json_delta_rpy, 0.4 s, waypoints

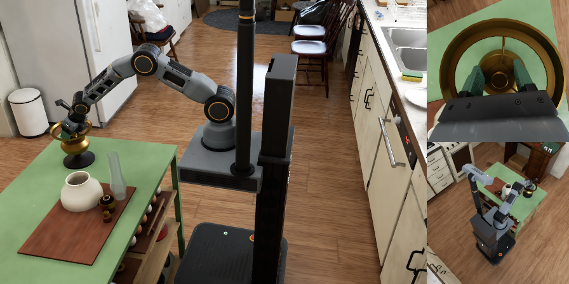R 699 63 140, 52 -6 -86, -11 -99 0, 57. Base. Camera -249 1284 1017, 21 -81 -55, -97 -24 -2

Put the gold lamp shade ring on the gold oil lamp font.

{"arm": {"position": {"x": -0.1, "y": 0.1, "z": 0.2}, "grip": 0.77}, "base": {"forward": -0.1, "left": 0.0, "turn_left": 0.0}}
